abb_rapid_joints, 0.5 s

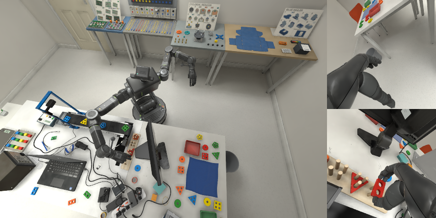R joints -34 112 52 72 131 -65 -49, 594 -459 83, 0 0 -100, 73 68 0, 47, tips 15 15 124, 24 77 125, 6 77 125, -10 43 56, -22 41 51. L joints 105 140 -74 127 123 -69 -39, 247 471 73, 1 0 -100, -91 42 0, 96, tips 15 12 123, 21 -106 124, 4 -106 125, -13 -107 122, -28 -104 102. Torso joints 85. Base. Camera 892 -237 1163, -41 22 -88, 53 85 -3
T_ROB_R: MoveAbsJ [-34.0,112.3,52.3,71.8,130.6,-64.6,-49.2], vmax, fine, tool0;
T_ROB_R: g_MoveTo 47.4;
T_ROB_R: Set_thumb [14.9,14.6,124.1];
T_ROB_R: Set_index [23.9,76.7,125.4];
T_ROB_R: Set_middle [6.2,77.1,125.1];
T_ROB_R: Set_ring [-10.3,43.0,56.2];
T_ROB_R: Set_little [-21.8,41.5,51.2];
T_ROB_L: MoveAbsJ [105.2,139.7,-73.9,126.8,123.4,-68.6,-39.4], vmax, fine, tool0;
T_ROB_L: g_MoveTo 96.0;
T_ROB_L: Set_thumb [15.0,12.0,123.1];
T_ROB_L: Set_index [21.1,-105.7,124.2];
T_ROB_L: Set_middle [4.0,-106.2,125.3];
T_ROB_L: Set_ring [-12.5,-106.9,121.5];
T_ROB_L: Set_little [-28.1,-104.4,102.2];
Set_torso [85.0];
Set_base [0.0,0.0,0.0];

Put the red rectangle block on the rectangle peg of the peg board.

T_ROB_R: MoveAbsJ [-34.8,111.8,51.9,72.9,130.3,-62.7,-48.8], vmax, fine, tool0;
T_ROB_R: g_MoveTo 32.9;
T_ROB_R: Set_thumb [15.7,31.6,121.3];
T_ROB_R: Set_index [22.7,68.0,123.6];
T_ROB_R: Set_middle [6.1,68.4,123.2];
T_ROB_R: Set_ring [-10.7,42.5,55.7];
T_ROB_R: Set_little [-21.1,40.6,52.0];
Set_base [0.1,0.1,0.0];
